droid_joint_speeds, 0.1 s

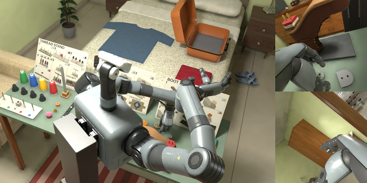R joints 7 125 31 139 -135 58 10, 507 -152 711, 80 60 4, 60 -80 -2, 96, tips 17 -13 122, 29 106 123, 6 107 125, -18 107 121. L joints 52 23 -61 55 95 -86 -90, 508 95 90, -16 16 -97, 60 80 3, 21, tips 17 -21 123, 26 -73 125, 6 -44 75, -13 -40 67. Torso joints 829. Base. Camera -402 -667 1498, 49 54 -69, 78 -63 6

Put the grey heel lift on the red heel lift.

[0.00, -0.01, -0.01, 0.00, -0.01, -0.01, -0.01, 0.00, 0.000, 0.000, 0.000, 0.000, 0.000, 0.000, 0.000, 0.000, 0.000, 0.000, 0.000, 0.000, -0.18, 0.05, 0.01, 0.13, -0.10, 0.24, -0.41, 0.78, 0.000, 0.000, 0.000, 0.000, 0.000, 0.000, 0.000, 0.000, 0.000, 0.000, 0.000, 0.000, 0.000, 0.000, 0.000, 0.00]
